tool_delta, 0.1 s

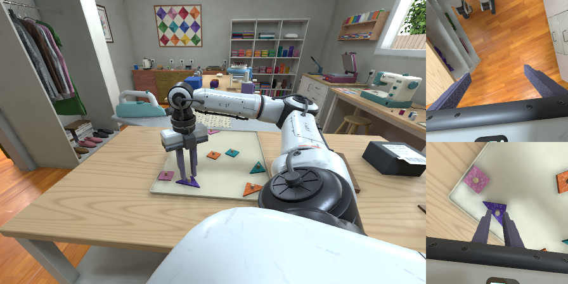R -82 374 436, 0 100 0, 87 0 49, 26. L -459 56 -101, 0 100 0, -37 0 -93, 128. Base. Head -68 30. Camera 418, 0 50 87, 100 0 0

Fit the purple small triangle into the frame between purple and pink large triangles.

R500500500 L500500500 B500500500
